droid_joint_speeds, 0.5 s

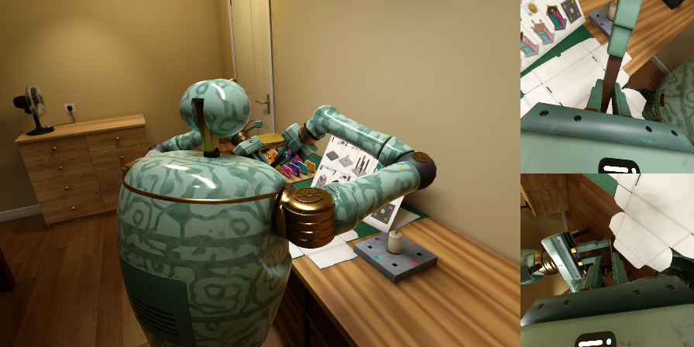R joints 104 37 -73 111 132 -73 95, 450 0 284, -1 73 -69, -1 -69 -73, 17. L joints 89 43 -60 116 130 -85 6, 446 52 241, -1 -69 -72, -100 0 2, 17. Torso joints 258. Base. Camera -456 -455 660, 79 47 -39, 49 -87 -6

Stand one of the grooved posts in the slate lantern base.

[0.00, 0.00, 0.00, 0.00, 0.00, 0.00, 0.00, 1.00, 0.00, 0.00, 0.00, 0.00, 0.00, 0.00, 0.00, 0.65, 0.000, 0.000, 0.000, 0.000]
